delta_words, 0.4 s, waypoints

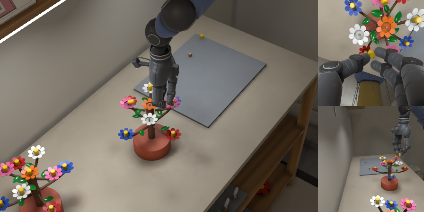R -18 1120 1134, 2 100 2, 31 -3 95, 3, tips 0 -13 177, 15 16 179, -15 10 177. Base. Camera 1390, -2 71 70, 100 3 0

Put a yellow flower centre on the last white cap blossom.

R left 14 down 12 near 22 tipaway 0 close 3t500503499i500496499m500501500 B500500500
